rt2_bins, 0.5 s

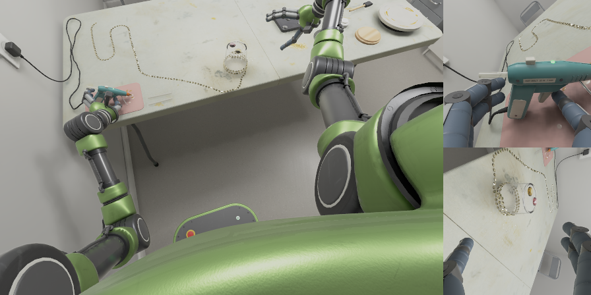R 719 -455 148, 37 73 -58, 26 51 82, 126, tips 0 -73 146, 12 72 146, -12 71 146. L 708 274 58, 95 22 -24, -2 -71 -71, 66, tips 0 59 145, 12 -25 147, -12 -24 147. Camera 91 -20 674, 39 -13 -91, -31 -95 0

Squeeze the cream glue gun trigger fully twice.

0 128 128 128 128 128 128 0 128 128 128 128 128 128 128 128 128 129 130 128 128 128 128 122 128 128 129 128 128 128 128 128 128
